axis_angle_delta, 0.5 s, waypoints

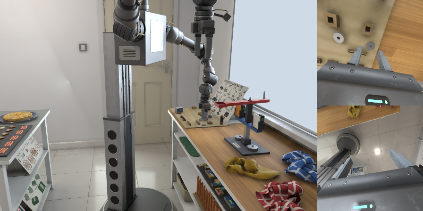R 460 -420 558, 0 0 -100, 48 -88 0, 110. L 365 347 58, 0 0 -100, 48 -88 0, 45. Base. Camera 630 -1441 629, -31 92 -26, 95 32 0

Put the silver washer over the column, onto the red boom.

right position: 0.0 0.0 0.0
left position: 0.1 -0.1 -3.9; rotation: -0.19 -0.96 0.21 0.1
base: 0.0 0.0 0.0
